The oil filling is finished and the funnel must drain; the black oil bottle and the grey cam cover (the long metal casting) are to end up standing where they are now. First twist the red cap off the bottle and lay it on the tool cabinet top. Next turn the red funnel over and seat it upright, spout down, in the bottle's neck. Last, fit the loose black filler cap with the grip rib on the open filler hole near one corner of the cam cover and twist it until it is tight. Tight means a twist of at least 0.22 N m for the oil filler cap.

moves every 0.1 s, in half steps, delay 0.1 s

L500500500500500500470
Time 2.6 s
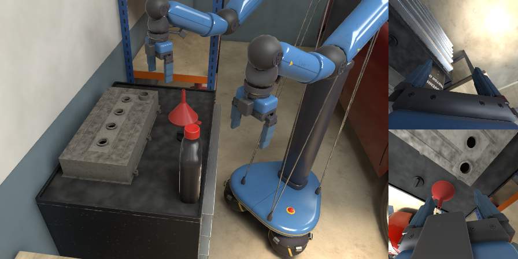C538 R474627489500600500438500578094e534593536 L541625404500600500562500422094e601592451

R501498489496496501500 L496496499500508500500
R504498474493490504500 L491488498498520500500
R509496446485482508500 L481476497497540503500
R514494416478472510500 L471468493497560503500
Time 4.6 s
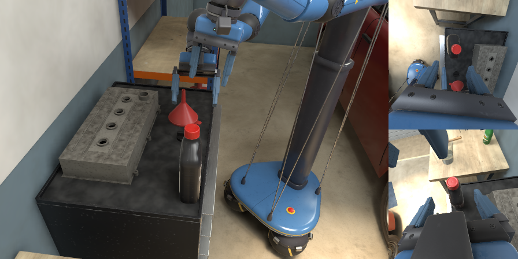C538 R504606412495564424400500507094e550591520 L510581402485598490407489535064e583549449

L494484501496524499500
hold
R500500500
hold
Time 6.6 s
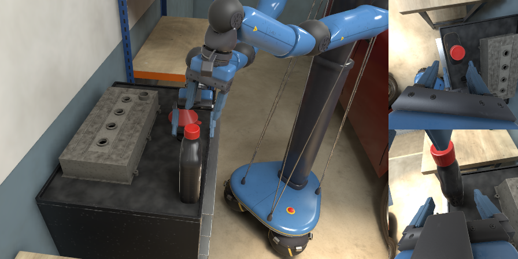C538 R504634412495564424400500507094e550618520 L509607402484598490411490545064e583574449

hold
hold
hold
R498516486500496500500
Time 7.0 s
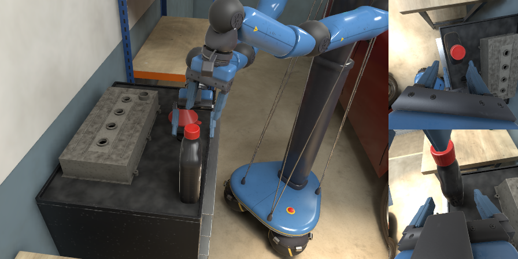C538 R504634412495564424400500507094e550619520 L509606403484598490411490545064e583574449

R496534470500490500500
R497542457500490500500
R497542455498494500500
R499534463498496500500
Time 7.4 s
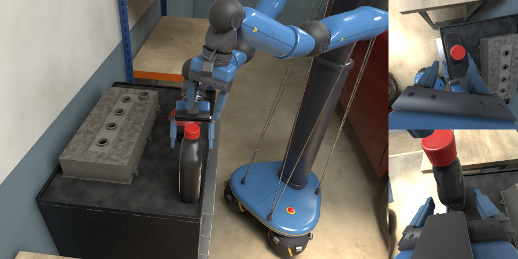C538 R503642404499564423400500501094e548610515 L509607402484598490411490545064e583575449

R501522473
R501510487
hold
hold
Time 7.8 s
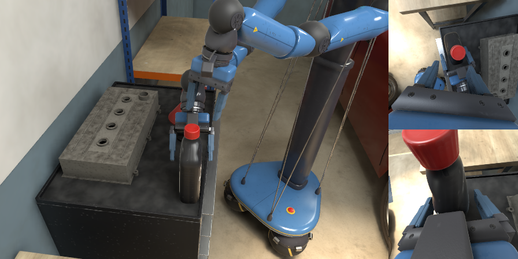C538 R503646400500564423400500500094e547604512 L509607402484598490411490545064e583575449

R500498500500500500460
R500500500500500500460
R500498500500500500460 L500500500
hold
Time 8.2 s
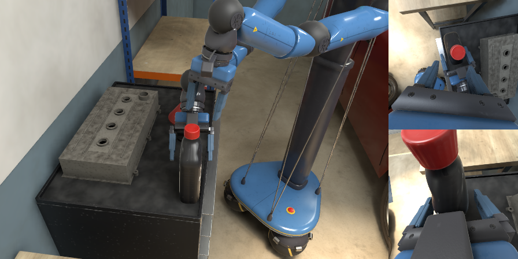C538 R503646400500564423400500500093e547604512 L509607403484598490411490545064e583574449

R500498500500500500460
R502500501500500500460
R502500501500500500460
R500500500500500500490
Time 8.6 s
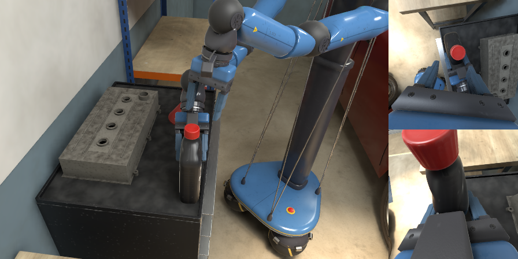C538 R503645400500564423400500500061e547604512 L509607403484598490411490545064e583574449

R500498500500500500490
R500494502500500500490
R500488502499500502500
R501482504496500507500
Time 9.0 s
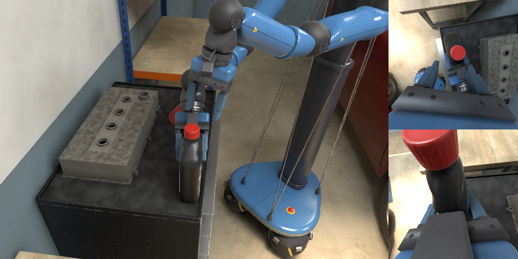C538 R503645400500564423400500500061e547604512 L509607402484598490411490545064e583574449

R501476506493500512500
R502476510489500513500
R505480513487500516500
R504484516489500515500 L503496503
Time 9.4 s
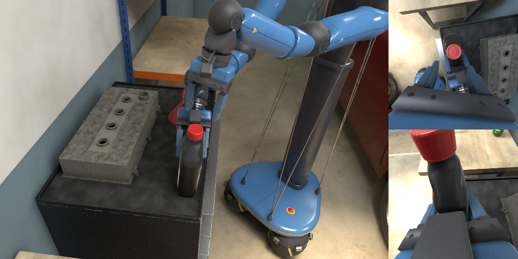C538 R503643402494559420401490500061e550614516 L509607402484598490411490545064e582574449

R502490510490500511500
R501496504491500506500
R503504503
hold
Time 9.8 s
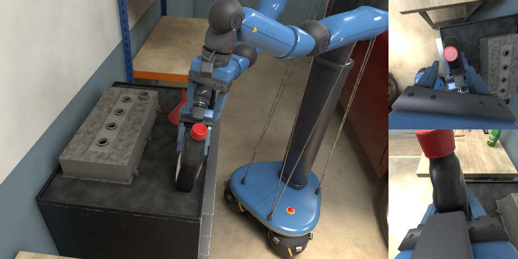C538 R503642403491555417401484501061e552619519 L509607402484598490411490545064e582574449

hold
hold
hold
R501502506498498500500 L503502503
R502502510494498501500 L504504507502502501500
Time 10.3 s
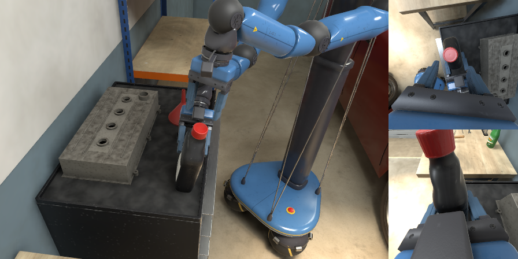C538 R504642403490554416401484501061e552620519 L509607403484598490411490545064e582574449

R503500514488498503500 L505508513507504502500
R504500516484496504500 L508510515509504504500
R503500518484496504500 L510512516509502504500
R503500518484496504500 L510510516507502504500
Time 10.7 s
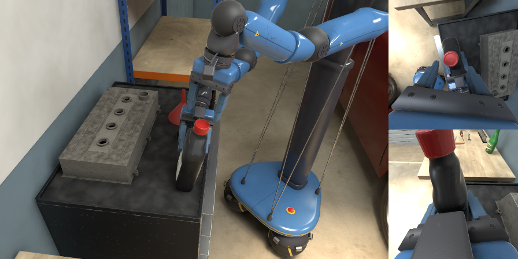C538 R504643406491546412402482501061e553626524 L510608405482598494413487547064e583579449

R503500514486496503500 L508508515507502504500
R503498512488498503500 L507506511505502503500
R502498508 L503502505502502501500
hold
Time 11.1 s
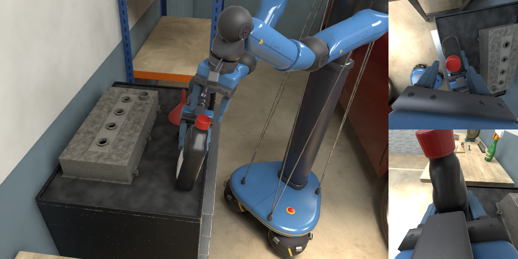C538 R505643409492536407402480500061e555631529 L511611407479598499414482547064e585585448

hold
hold
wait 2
L501498504
L501496504
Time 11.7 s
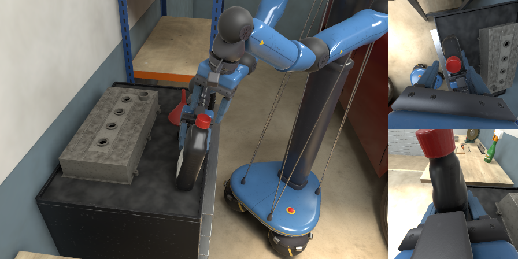C538 R505643409492536407402479500061e555631529 L512611407479598500414482547064e585585448

hold
hold
hold
L499506502502494500496
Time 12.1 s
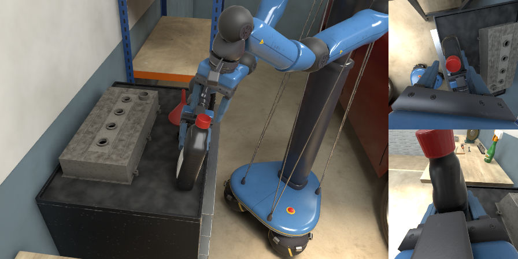C538 R505643409492536407402479500061e555631529 L512610408479598500414482547064e585585448

L496514501502490500500
L494524501502490500500
L494532501502492500500
L494530501
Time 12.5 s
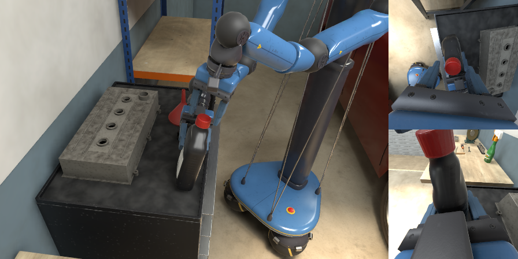C538 R505643409492536407402479500061e555631529 L510614408479598500411481541060e585586449

L496522501
L498512500
hold
hold
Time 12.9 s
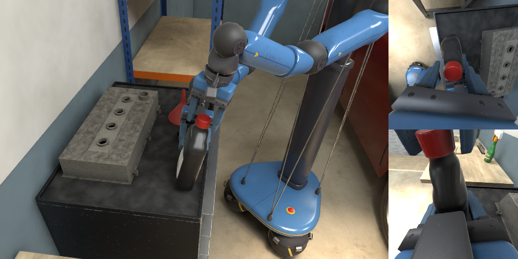C538 R505643409492536407402479500061e555631529 L510619408480598500410481540060e585588449

L502496501500500500460
L502498501500500500460
L500498502500500500460
hold
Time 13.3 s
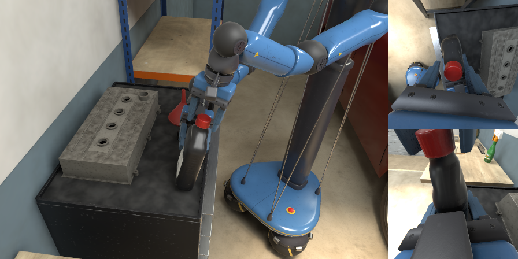C538 R505643409492536407402479500061e555631529 L510619408480598500411481540056e585588449

L500498500500500500460
L500500500500500500490
R500498500 L500498500498500500490
R503496495 L503496495498500500490
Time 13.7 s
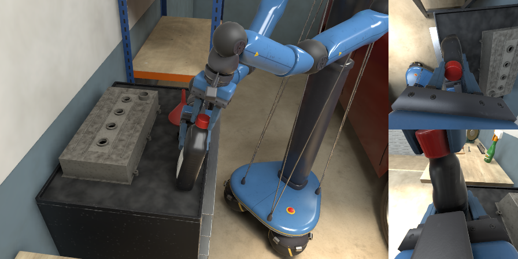C538 R505643409492536407402480500061e555631529 L510619408479598500411481540038e585587449

R505494488 L505494488
R508492475 L508492475
R510492465 L510492465
R511492462 L511492462
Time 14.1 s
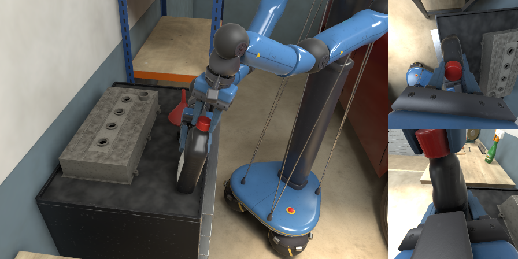C538 R505643405492536407402480500060e555629527 L510619404480598500410481540038e585586448

R512494466 L512494466
R509498479 L509498479
R507500488 L508498490500494502500
L503500497508458500500
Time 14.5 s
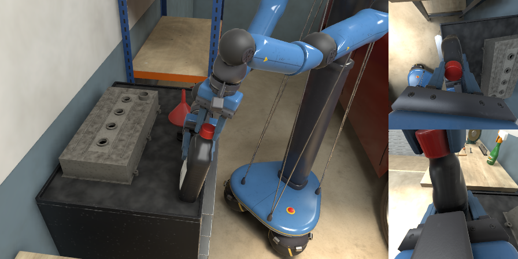C538 R507643398492536407402479500061e554624521 L513619397479598500410481540038e587580444

L500498500518416499500
L498498500521396501500
L500500500520394499500
L502500501520396499500
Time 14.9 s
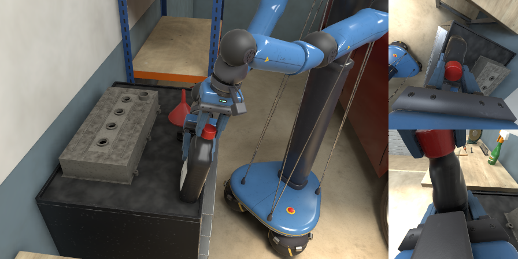C538 R507643398493536407402480500061e554623521 L513619397479598500404480480038e587580443

L502500501520398499500
L502500501522398498500
L502500501522398496500
L502500501522398496500
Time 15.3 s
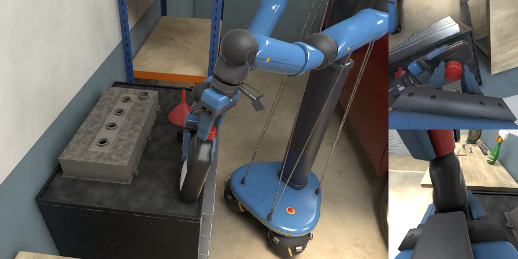C538 R507643398492536407402480500061e554623521 L512618397478598500447488416038e587581443

L502500501522398496500
L502500501524398496500
L503500503524398496500
L503500503524398498500
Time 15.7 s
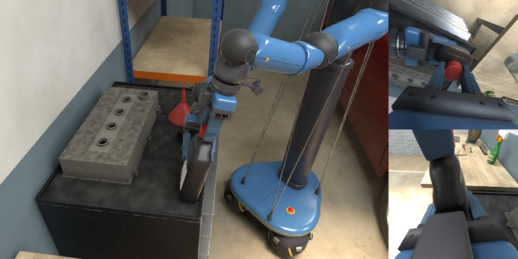C538 R507643398492536407402481501061e554623521 L512618396478598500531506405038e587580443

L503500503524398498500
L501500504524400498500
L501500504524400498500
L501500504524398498500
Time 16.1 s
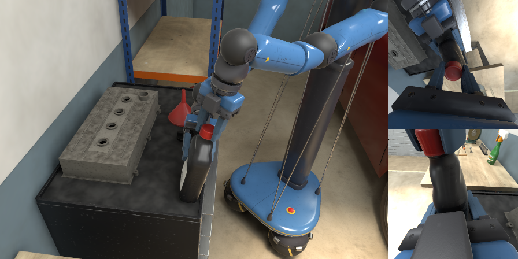C538 R508643398492536407402480501061e554623521 L513618396479598499583518447038e587580444

L501500504524398498500
L501500504525398500500
L501500504525400500500
L500500502525400500500
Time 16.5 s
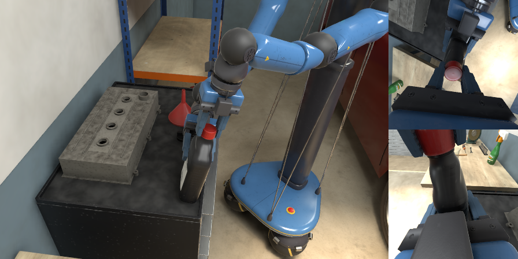C538 R508643398492536407402480501061e554623521 L513618396479598499595521523038e587580444

L500500502525398500500
L500500502525398500500
L500500502523398500500
L499500502523398500500
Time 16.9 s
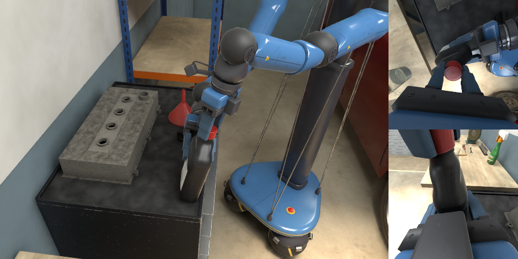C538 R508643398492536407402480501061e554623521 L513618396479598499551511585038e587579444

L499500502523406500500
L500498502515442500500
L500496500504480501500
L500492500
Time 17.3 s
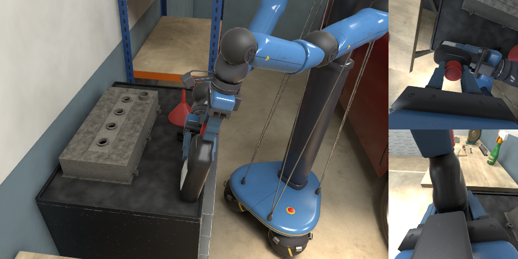C538 R508643398492535407402480500061e554623521 L513618397479598500498499600038e587579443

L502490501500500500500
hold
hold
L500498500
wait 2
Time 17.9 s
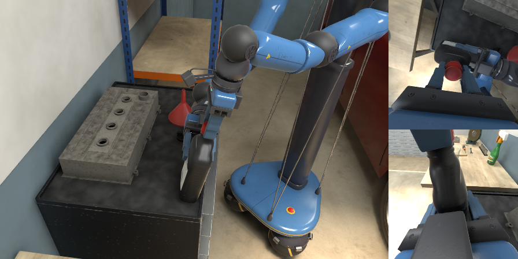C538 R508643398492536407402480500061e554623521 L513616397479598500498499600038e587579443

hold
L500500500
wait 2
L502486500
L506472500
L508464500
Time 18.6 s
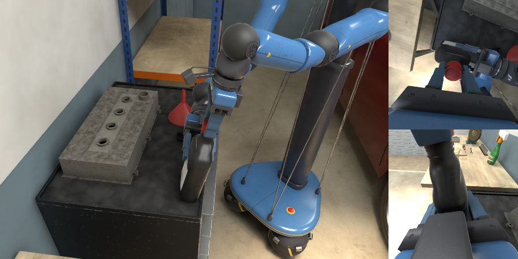C538 R508643398492536407402480500061e554623521 L513614397479598500498499600038e587579443

L506468500
R496500501499500496500 L504480499
R490502501500500492500
R485502500501500487500 L500500500
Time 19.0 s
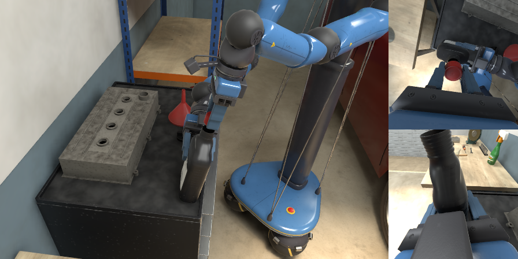C538 R507643398494536407401483500061e553622520 L515609397479598500498499600038e587576443

R484502500500500485500
R484504500500500484500
R484504502500500485500
R488504501501500487500
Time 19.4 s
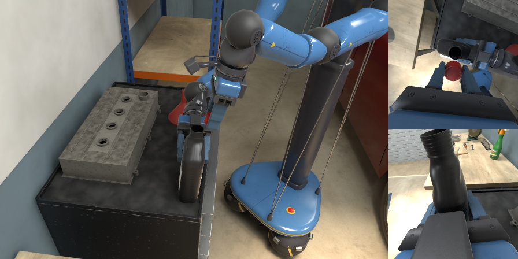C538 R504643398498536407400495500061e550618519 L515609397479598500498499600038e587577443

R490506501500500492534
hold
hold
hold
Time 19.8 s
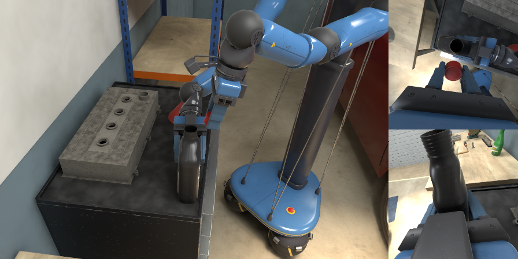C538 R502644398500536407400500500068e547614518 L515609397479598500498499600038e587577443

hold
R500496500500500500500
R500496502
R502492514
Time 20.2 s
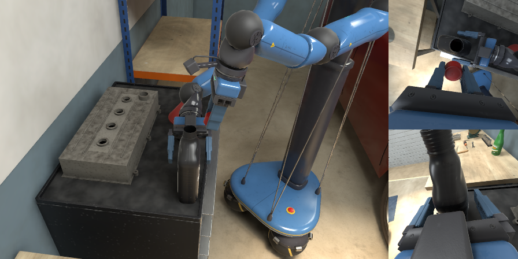C538 R502644398500536407400500500094e548614518 L514609397479598500498499600038e587576443

R501490529
R500484548502498501500
R500482566508496506500
R498496573519492518500
